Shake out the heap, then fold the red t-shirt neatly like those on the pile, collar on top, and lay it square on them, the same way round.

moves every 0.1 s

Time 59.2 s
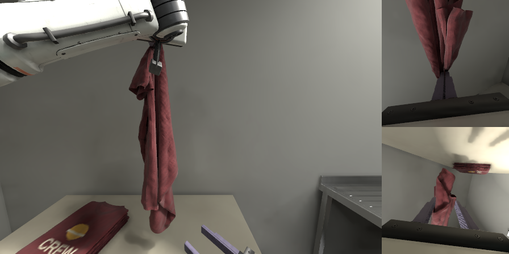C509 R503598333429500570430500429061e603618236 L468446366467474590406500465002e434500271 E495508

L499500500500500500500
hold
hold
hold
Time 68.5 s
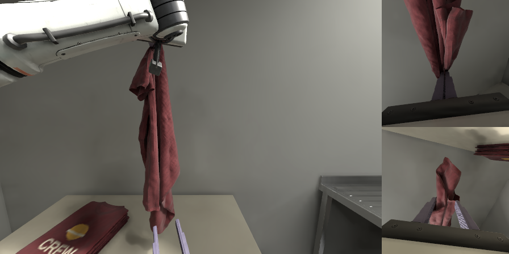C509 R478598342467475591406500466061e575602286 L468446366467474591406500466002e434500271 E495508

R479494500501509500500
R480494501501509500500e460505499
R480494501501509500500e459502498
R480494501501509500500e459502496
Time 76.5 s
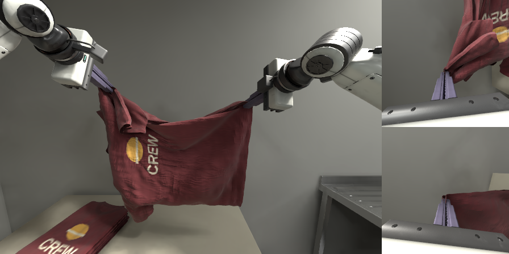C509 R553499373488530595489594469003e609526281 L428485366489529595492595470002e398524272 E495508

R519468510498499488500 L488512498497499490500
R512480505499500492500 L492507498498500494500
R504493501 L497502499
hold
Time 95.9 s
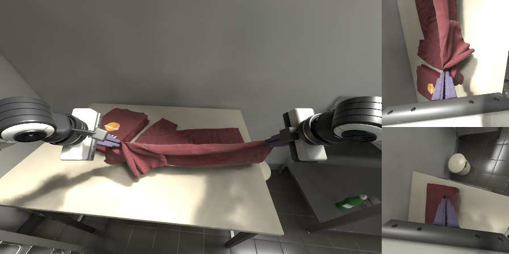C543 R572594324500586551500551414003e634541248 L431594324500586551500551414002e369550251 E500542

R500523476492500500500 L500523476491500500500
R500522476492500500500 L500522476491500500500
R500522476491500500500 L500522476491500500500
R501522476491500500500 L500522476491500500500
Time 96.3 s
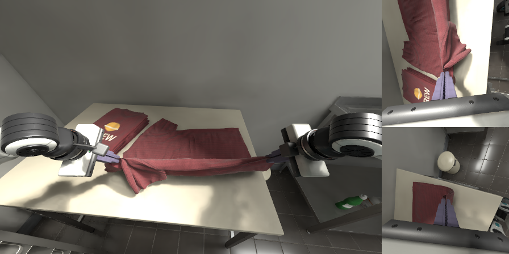C543 R572603313500592540500540408003e635542245 L431604314501592540500540408002e368551248 E500542

R500521477492500500500 L500521477492500500500
R500513486 L500513486495500500500
hold
R500500500499500500500
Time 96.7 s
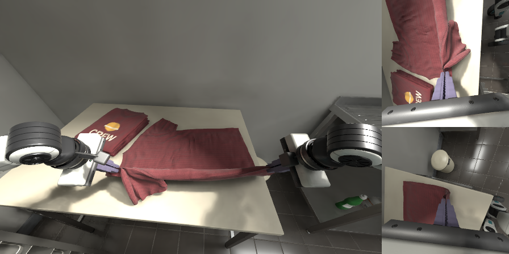C543 R572608308500594535500535406003e635543243 L431609309501594534500534406002e367551246 E500542

hold
hold
hold
hold
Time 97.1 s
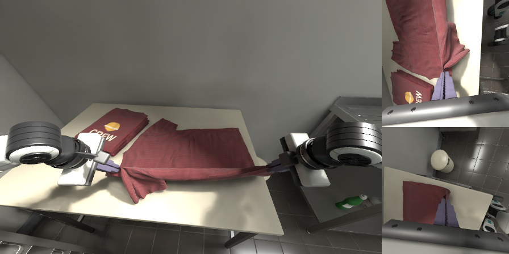C543 R572608308500594534500534406003e635543244 L431609309501594534500534406002e367551246 E500542

hold
R500500501
hold
hold
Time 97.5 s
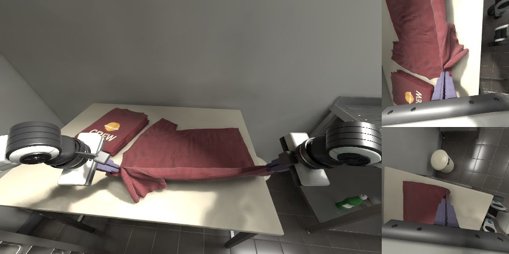C543 R572608309500594535500535406003e635543244 L431608309501594534500534406002e367551246 E500542

L500500499
hold
hold
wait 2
R500508499497500500500 L499508497497500501500
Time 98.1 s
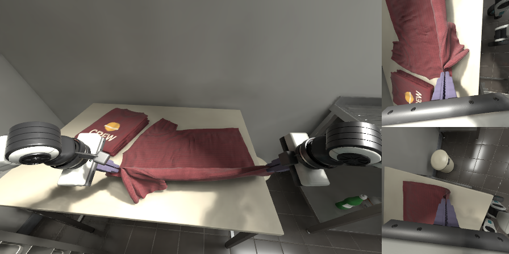C543 R572608309500594535500535406003e635543244 L431608309501594534500534406002e367551246 E500542

R500516497495500500500 L500515493495500501500
R500518497494500500500 L500518492494500500500
R500517497494500500500 L500517492494500500500e501501503
R500517497494500500500e496502509 L500517492494500500500
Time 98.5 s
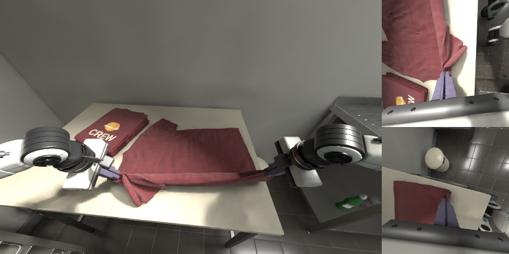C543 R572615307500596527499527404003e634545247 L431616305500597526500526403002e368553247 E500542

R500517498494500500500e497500509 L500517493494500500500
R500516502495500500500e496503510 L500517495495500500500
R500515506496500500500 L500516498496500500500
R500515508497500500500 L500515501497500500500
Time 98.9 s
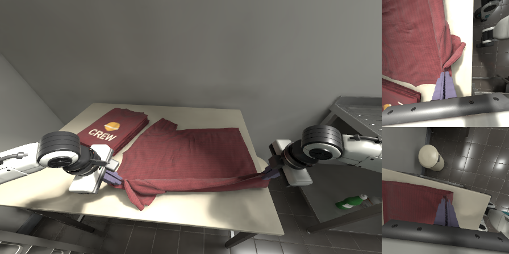C543 R572622308500598519499519402003e632546251 L431623303500598519500519402002e369555249 E500542

R500516508497500500500 L500515501497500500500
R500515508497500500500 L500515501497500500500
R500514508 L500514501498500500500
R500513510499500500500 L500513505499500500500
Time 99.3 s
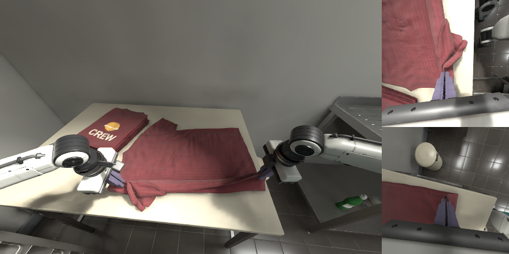C543 R572628311500599515499515401003e630549256 L431629304500599515500515401002e370558250 E500542

R500512513 L500513509
R500511515 L500512511
R500511516 L500512511
R500511516 L500512512
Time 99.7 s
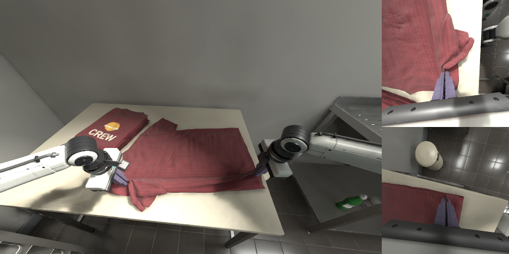C543 R572634318500599514499514401003e627551260 L431635308500599514500514401002e372561253 E500542

R500510514 L500511511
R501506508 L500506506
L500502502
R500500500 L500500500
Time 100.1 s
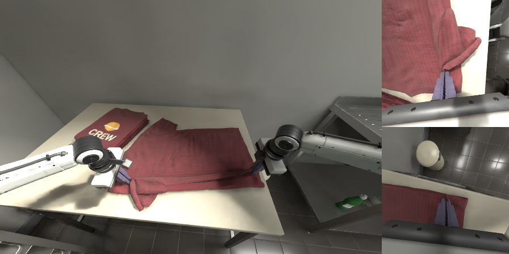C543 R572637322500599514499514401003e626553262 L431638311500599515500515401002e373562254 E500542

hold
hold
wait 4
L500501500500500500519
hold
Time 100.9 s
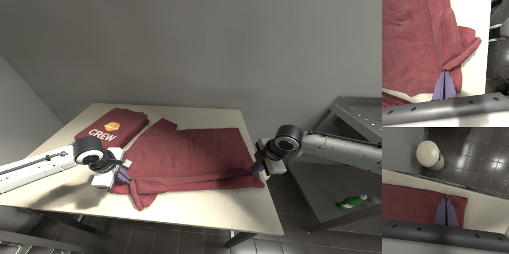C543 R572637322500599514499514401003e626553262 L431638311500599515500515401006e373562254 E500542

hold
hold
L500498500500500500504
L499489501
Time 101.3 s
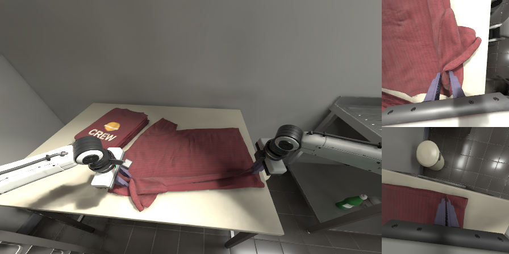C543 R572637322500599514499514401003e626553262 L431637311500599514500514401025e373562254 E500542

L498479502500500500504
L498474502
L499476501499501500504
L505485495498506500500
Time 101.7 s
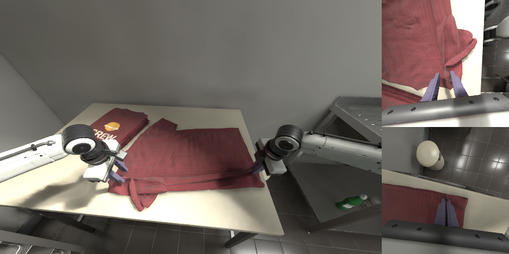C543 R572637322500599514499514401003e626553262 L431627312500599514498514401033e372559255 E500542

L511494488497512501503
L514497484497515501500
L515498484497515501503e502497506
L515498484497515501500e503498507
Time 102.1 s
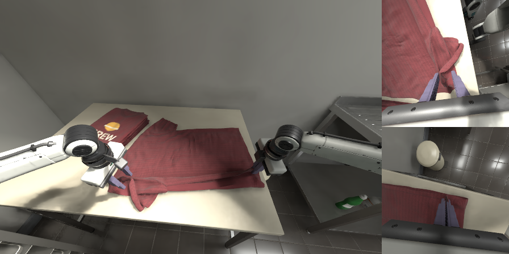C543 R572637322500599514499514401003e626553262 L436626306501599510479510403039e373558257 E500542

L515498484497515501504
L514498484497515501500
L514498484497515501503
L514498483497515501500
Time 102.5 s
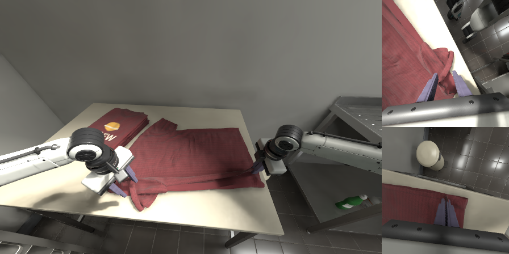C543 R572637322500599514499514401003e626553262 L442625299501600505457506410046e375559260 E500542

L514498483497515501504
L514498484497515501500
L514498485497514501500
L508499491498509501500
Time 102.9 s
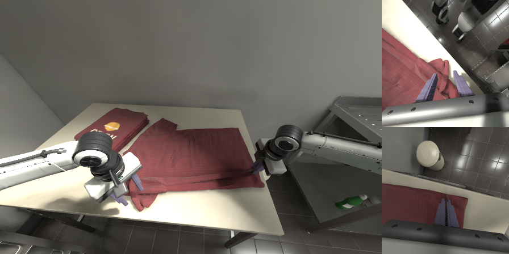C543 R572637322500599514499514401003e626553262 L449624292500600501438501422050e378561264 E500542

hold
L500500500
hold
hold
L502509497500504500495
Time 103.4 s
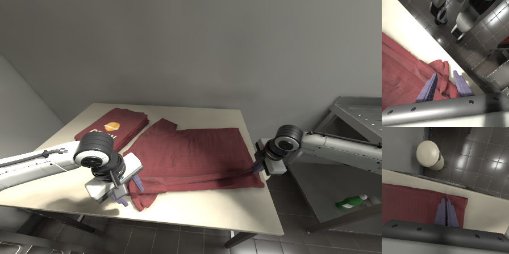C543 R572637322500599514499514401003e626553262 L449624291500600501435500424050e379561264 E500542

L504519493500508500489
L505522491500509500500
L505521493500508500500
L503520496500505500500
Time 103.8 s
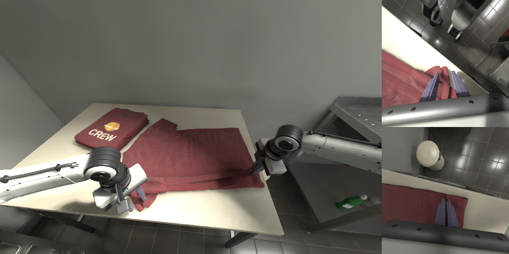C543 R572637322500599514499514401003e626553262 L451634288500600500426500433039e380565264 E500542

L501518499
L500517499
L500516500
L500510500
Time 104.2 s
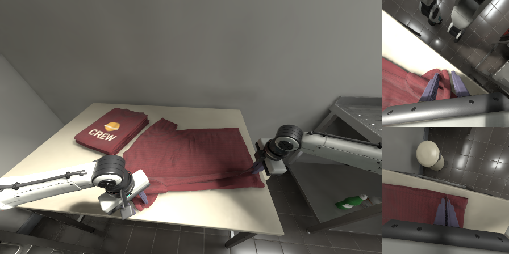C543 R572637322500599514499514401003e626553262 L452641288500600500426500433039e381568263 E500542

hold
hold
L499502500500500500461
hold
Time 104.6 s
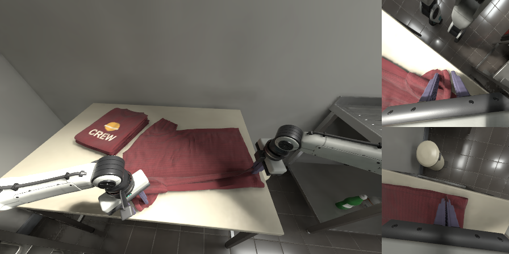C543 R572637322500599515499515401003e626553262 L451641288500600501426501433039e380568262 E500542

hold
hold
hold
hold
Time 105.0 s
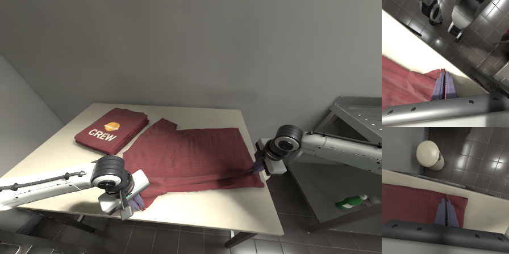C543 R572637322500599514499514401003e626553262 L452641288501600501426501433004e380568262 E500542

hold
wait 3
L499491502499496500500
L498479505499492500500
L499473507500491500500e499488506
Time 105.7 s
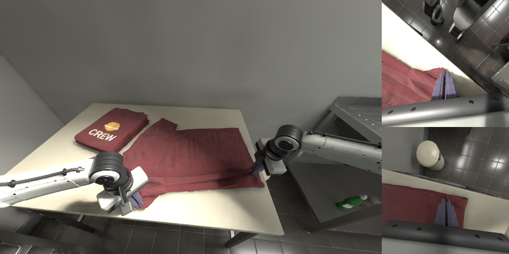C543 R572637322500599514499514401003e626553262 L451636289501600500430501429004e380567263 E500542

L499473506500491500500e501488507
L499473507500491500500e502490507
L499473507500491500500e501491506
L499473507500491500500e502490507
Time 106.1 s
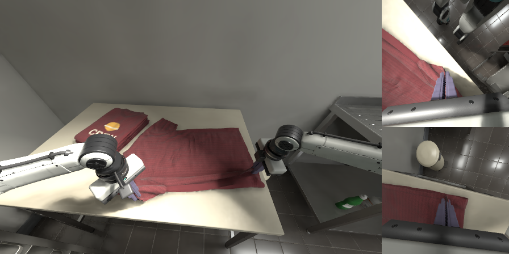C543 R572637322500599514499514401003e626553262 L451624292501600501440501420004e380562265 E500542

L499474508499491500500
L500476514499489500500
L501477522500487500500
L501478525500487501500
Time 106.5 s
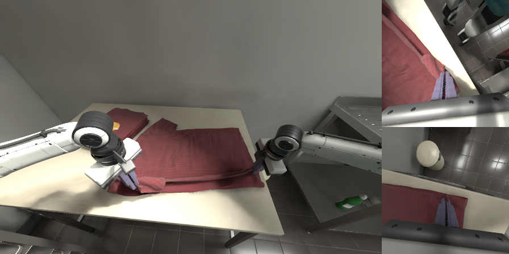C543 R572637322500599514499514401003e626553262 L451613298501600500454500411004e382558270 E500542

L501478524500487501500
L501478524501487500500e509488513
L501479525501488500500e506481512
L501490527500489500500e507486511
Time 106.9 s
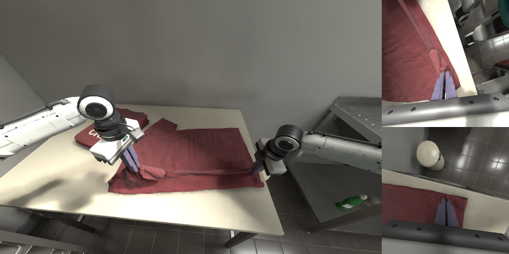C543 R572637322500599515499515401003e626553262 L451605307500600500470500405004e386553276 E500542

L502500530500489500500
L502505531501490500500
L501506530501490500500
L501506530501490500500
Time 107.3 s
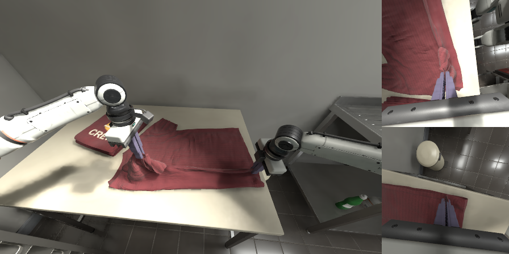C543 R572637322500599515499515401003e626553262 L452605322500600500488500401004e391552281 E500542

L502507529501491500500
L502513526499494500500
L502520522497497500500
L501523520496498500500
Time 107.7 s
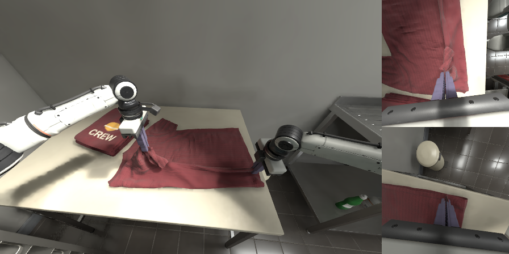C543 R572637322500599515499515401003e626553262 L453611333500600497498497400004e398554285 E500542

L501522519496499500500
L501522519496499500500
L502523519497498501500
L502525516498499501500
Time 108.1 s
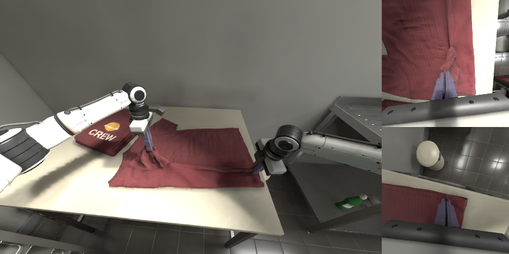C543 R572637322500599515499515401003e626553262 L454621342500599490500490401004e407557290 E500542

L501527513498500500500
L501528511
L501526510499500500500
L500516507
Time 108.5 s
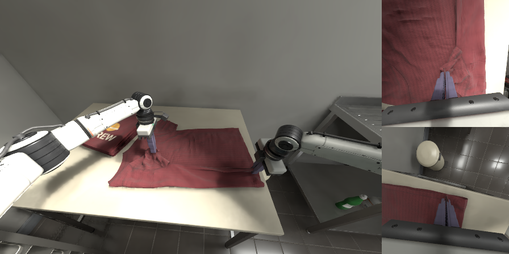C543 R572637322500599515499515401003e626553262 L454633347500599487500487401004e415562292 E500542

hold
L500500500
hold
hold
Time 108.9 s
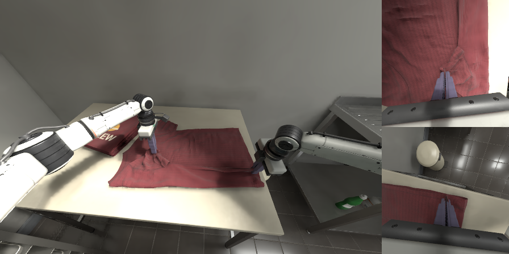C543 R572637322500599515499515401003e626553262 L454634348500599487500487401004e415562292 E500542

hold
L501490494e492493499
L501480488501500500500
L501476486502500500500
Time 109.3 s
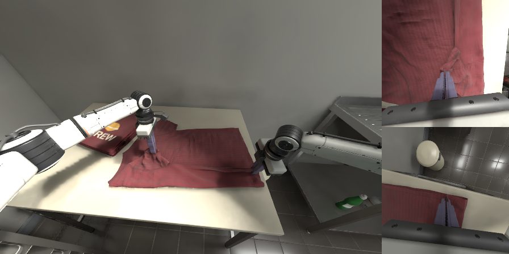C543 R572637322500599514499514401003e626553262 L454628344500599489500489401004e411560291 E500542

L501478486502499500500
L501478486
L501477486501500500500
L501477486502500500500
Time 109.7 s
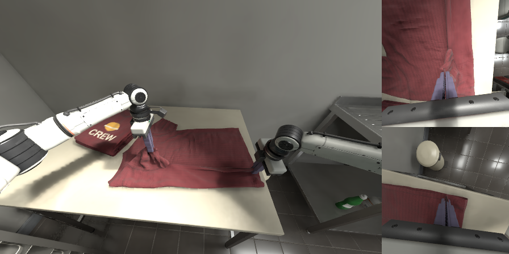C543 R572637322500599514499514401003e626553262 L455618338500600492500492400004e405557289 E500542

L501478486502500500500
L501480483502500500500
L501481481
L501482480501500500500
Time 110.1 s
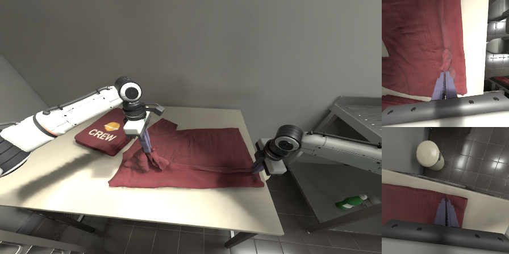C543 R572637322500599514499514401003e626553262 L455610331500600495500495400004e399555286 E500542

L501482480502500500500
L501482479502500500500e490491495
L501481479501500500500e490490495
L501482479501500500500e490487495
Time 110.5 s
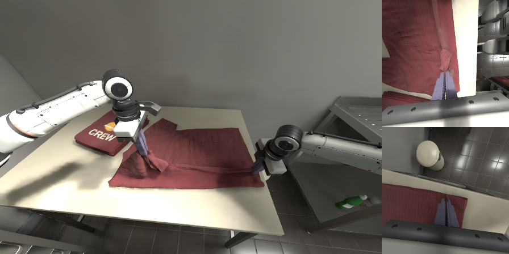C543 R572637322500599514499514401003e626553262 L456601321500600499500499400004e394552283 E500542

L501483479502500500500e489485494
L501488478e492488495
L501493476e492495494
L501496476e492493494
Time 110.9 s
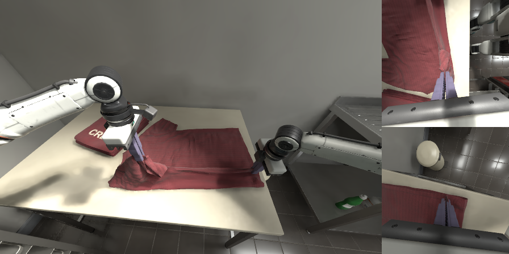C543 R572637322500599515499515401003e626553262 L456597313500600501500501400004e390547281 E500542

L501497476e490489493
L501497476e492491494
L501498476
L500506481
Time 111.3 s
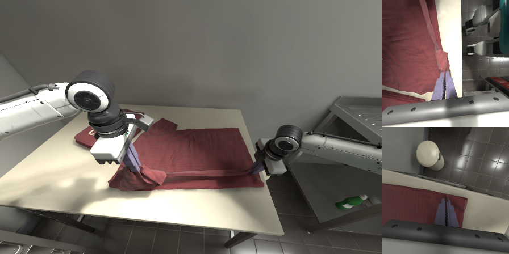C543 R572637322500599514499514401003e626553262 L456596301500600501500501400004e387543278 E500542

L500515486
L500520489
L500519492499500500500
L500516505496500500500
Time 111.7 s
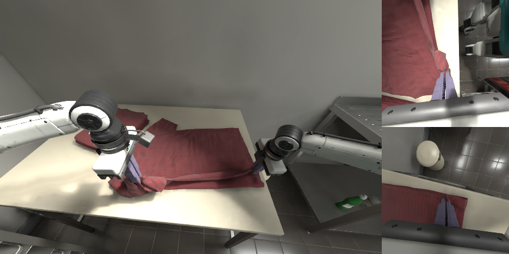C543 R572637322500599515499515401003e626553262 L456604297500600499500499400004e385547276 E500542

L501513521493500500500
L501512529491500500500
L501511529491500500500
R500500500 L501512526492500500500
